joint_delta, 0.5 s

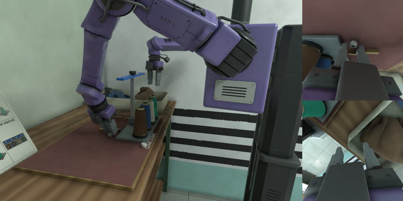R joints 112 61 72 115 -46 -105 20, 454 -238 186, 0 0 -100, 91 -41 0, 50. L joints 125 29 20 103 -1 -37 94, 479 158 44, -4 -47 -88, 100 -8 0, 28. Torso joints 736. Base. Camera 62 762 341, 37 -90 -23, -92 -38 3

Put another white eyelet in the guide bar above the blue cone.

L490498502495499505495481 B500500500
